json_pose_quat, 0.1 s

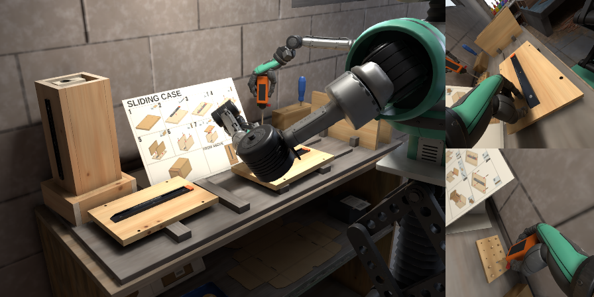R 676 -210 1018, 6 1 -100, 85 53 5, 37, tips 15 19 124, 21 71 125, 4 71 125, -13 71 122, -28 67 109. L 460 90 892, 0 -5 -100, 6 100 -5, 9, tips 15 -29 124, 15 -64 125, 6 -44 74, -10 -40 66, -21 -39 60. Base. Camera -309 1041 1454, 64 -67 -38, -73 -68 -3
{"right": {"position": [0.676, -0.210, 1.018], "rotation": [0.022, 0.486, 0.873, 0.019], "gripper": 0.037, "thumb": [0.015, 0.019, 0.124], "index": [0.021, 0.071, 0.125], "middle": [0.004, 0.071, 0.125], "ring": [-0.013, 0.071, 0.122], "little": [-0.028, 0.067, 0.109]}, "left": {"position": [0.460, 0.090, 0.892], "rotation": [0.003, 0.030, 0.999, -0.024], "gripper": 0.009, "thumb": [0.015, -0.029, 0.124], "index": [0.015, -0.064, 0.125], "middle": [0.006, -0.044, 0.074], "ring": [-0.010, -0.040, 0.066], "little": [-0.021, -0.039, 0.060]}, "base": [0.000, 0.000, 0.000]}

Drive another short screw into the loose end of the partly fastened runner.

{"right": {"position": [0.677, -0.210, 1.019], "rotation": [0.020, 0.486, 0.873, 0.018], "gripper": 0.022, "thumb": [0.015, 0.038, 0.120], "index": [0.021, 0.061, 0.124], "middle": [0.004, 0.065, 0.123], "ring": [-0.013, 0.068, 0.121], "little": [-0.028, 0.068, 0.109]}, "left": {"position": [0.460, 0.090, 0.883], "rotation": [0.001, 0.030, 0.999, -0.027], "gripper": 0.010, "thumb": [0.011, -0.029, 0.125], "index": [0.014, -0.064, 0.125], "middle": [0.006, -0.043, 0.074], "little": [-0.021, -0.039, 0.059]}}
